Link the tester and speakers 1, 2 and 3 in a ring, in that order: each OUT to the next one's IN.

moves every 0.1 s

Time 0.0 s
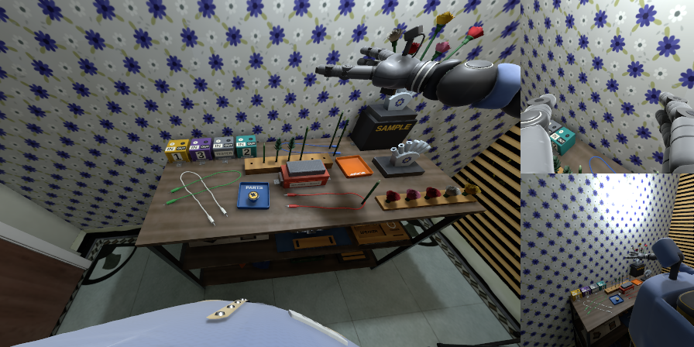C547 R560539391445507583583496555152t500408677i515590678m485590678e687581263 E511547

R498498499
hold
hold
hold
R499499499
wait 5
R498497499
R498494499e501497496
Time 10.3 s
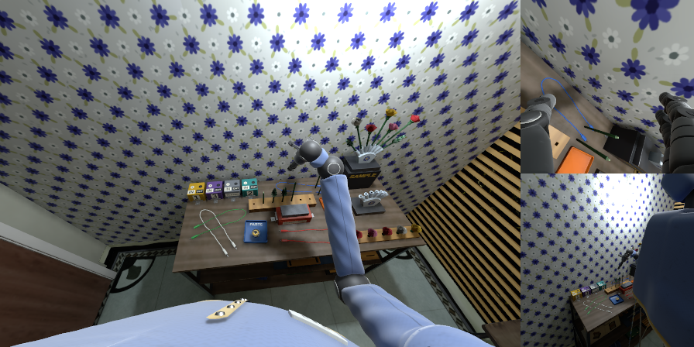C547 R552650418512570570567442546152t500408677i515590678m485590678e578683279 E511547

R500537510489522522500
R501542510488523521500
R501547511487523519500
R502552511487520515500
R501553511489517512500
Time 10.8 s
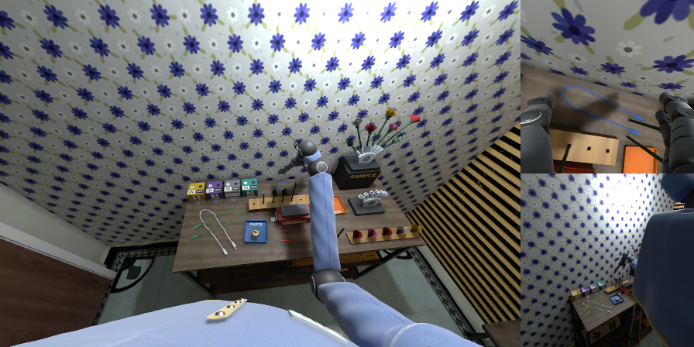C547 R553678423507588547596481521152t500408677i515590678m485590678e558684281 E511547

R501547508492512507500
R500538505496506503500
R499526503498502501500
R499516502
R499506501
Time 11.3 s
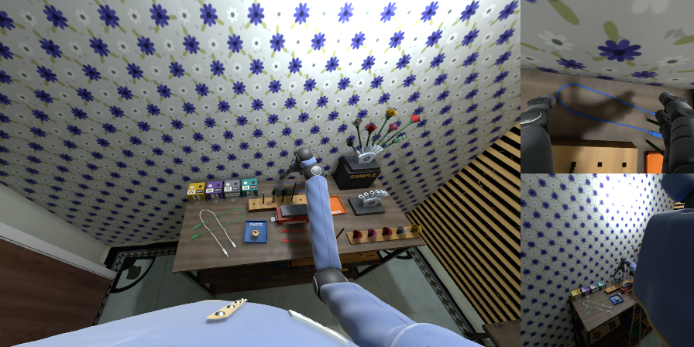C547 R553694426506591540598488514152t500408677i515590678m485590678e560684280 E511547

hold
hold
R499499499
hold
R498498499
hold
